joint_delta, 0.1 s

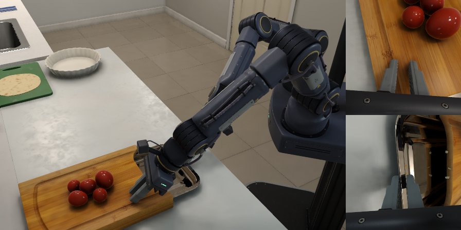R joints -50 84 22 55 110 -23 -36, 415 449 24, 35 64 -69, 49 50 72, 10. L joints 52 31 5 82 9 16 142, 498 647 56, 58 28 -76, 43 -90 0, 17. Torso joints 537. Camera 233 1207 729, 23 -79 -57, -96 -28 0

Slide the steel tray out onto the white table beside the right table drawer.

R482425459636471517604490 L498509495496498502502501
